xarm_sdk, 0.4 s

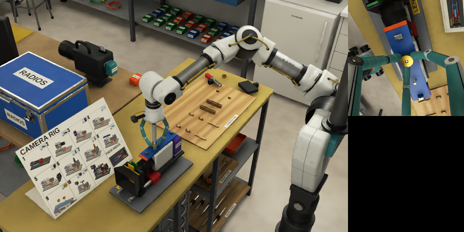R 566 171 179, 0 -1 -100, 61 -79 0, 18, tips 0 -15 198, 16 6 199, -11 7 198. Base. Camera -169 1085 1300, 44 -63 -64, -81 -58 1
arm.set_servo_cartesian([566.0, 170.7, 179.5, 179.8, 0.3, 37.6])
arm.set_gripper_position(87)
arm.move_thumb(0.0, -15.5, 198.2)
arm.move_index(16.3, 5.9, 199.2)
arm.move_middle(-10.9, 7.4, 197.9)
base.move(0.0, 0.0, 0.0)

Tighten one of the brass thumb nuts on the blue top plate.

arm.set_servo_cartesian([566.5, 171.2, 180.6, 179.8, 0.3, 31.5])
arm.set_gripper_position(14)
arm.move_thumb(1.0, 0.1, 192.5)
arm.move_index(-15.4, -1.4, 187.2)
arm.move_middle(2.9, -8.8, 190.9)
